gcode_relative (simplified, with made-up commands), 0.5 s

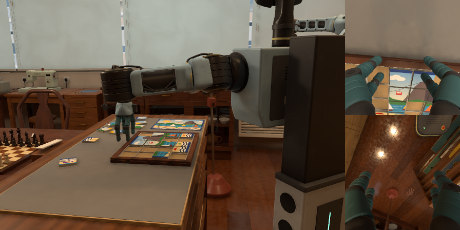R 412 -411 265, 0 0 -100, 0 100 0, 112, tips 19 -66 131, 19 66 131, -19 66 131, -19 -66 131. L 455 399 63, 1 0 -100, 87 -50 1, 75, tips 19 46 131, 19 -45 131, -19 -45 131, -19 46 131. Base. Camera -648 709 397, 88 -41 -22, -43 -90 -2

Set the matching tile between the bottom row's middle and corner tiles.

T1 G91 G1 X-0.2 Y0.5 Z0.2
T2 G91 G1 X-42.3 Y142.2 Z-2.5 A-0.2 B0.3 C12.5 S76.3
